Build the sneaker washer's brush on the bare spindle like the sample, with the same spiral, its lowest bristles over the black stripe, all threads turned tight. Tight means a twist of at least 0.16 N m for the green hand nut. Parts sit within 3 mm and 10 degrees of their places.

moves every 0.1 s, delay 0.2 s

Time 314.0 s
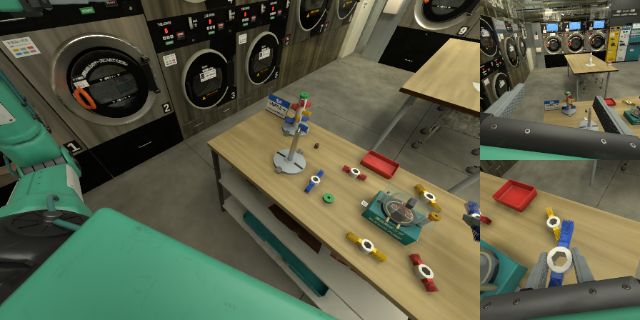C549 R675632310505570572600500493036e646594181 L436508353577507563561523424110e373594321

R451476538501482500500
R449481540501482500500e496524547
R448485540500483500500
R448487540500484500500
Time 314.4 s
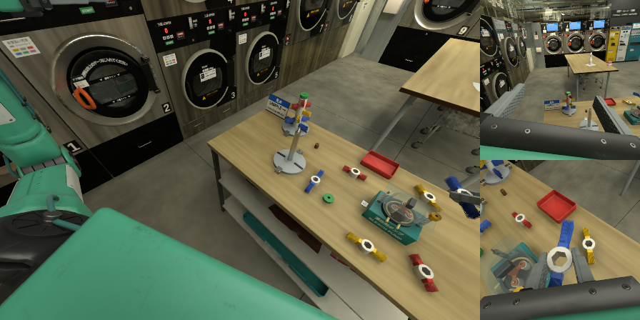C549 R658623324488570571599500516036e646601197 L436508353577508563561523424110e373594321

R449489540500484500500
R449490539500484500500
R449491539501485500500
R449491539501485501500
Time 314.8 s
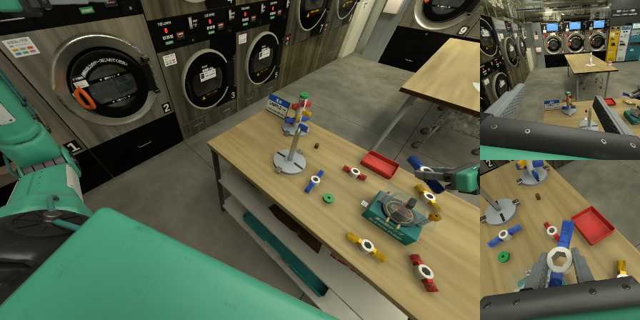C549 R634617343470570565591500542036e643606219 L436509353577508563561523424110e373594321

R449491540500485501500
R449491540500485500500
R449491539500485500500e476498557
R449491538501485500500e473496556
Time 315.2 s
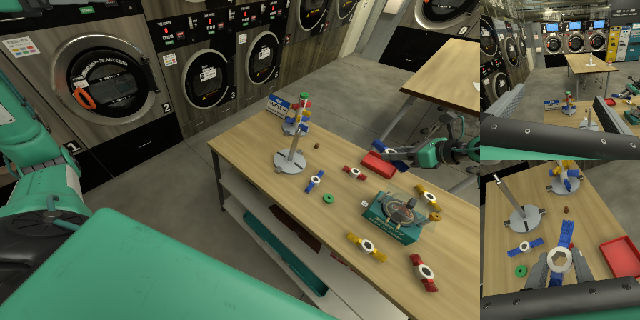C549 R613614360456570557579500561036e637607241 L436509353577508563561523424110e373594320

R450491539501485500500e470491556
R450491539501485500500e468486555
R450491538500485500500e465483554
R452492536500485500500
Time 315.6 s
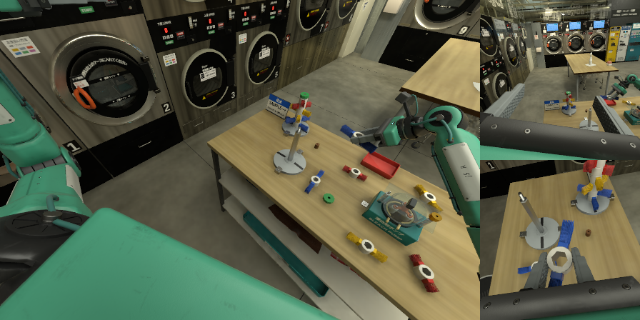C549 R594611375446569547566500575036e625604264 L436509353577508563561523424110e374594320

R457492533500487500500
R468493524501490500500
R480495515501494500500
R492497506
